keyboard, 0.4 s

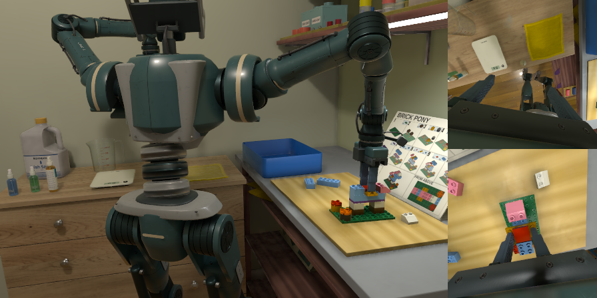R 409 359 1006, -3 100 -1, 11 -1 -99, 35. L -282 63 1444, 0 100 0, 95 0 -32, 110. Base. Camera 465, -1 23 97, 100 4 0

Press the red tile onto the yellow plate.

R> r6
